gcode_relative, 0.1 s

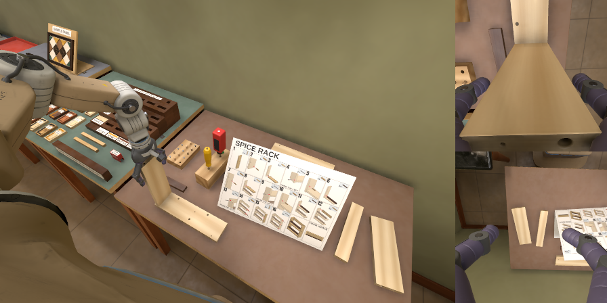R 330 -259 573, 0 0 -100, 0 100 0, 70, tips 0 -44 146, 0 43 147. L 345 508 203, 0 1 -100, -100 -2 0, 91, tips 0 54 146, 0 -54 146. Base. Camera 80 39 829, 57 35 -74, 52 -86 0

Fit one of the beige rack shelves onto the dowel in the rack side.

T1 G91 G1 X0.0 Y0.0 Z0.0 A0.0 B0.0 C0.0 S70.4
T2 G91 G1 X0.0 Y0.0 Z0.0 A0.0 B0.0 C0.0 S69.6
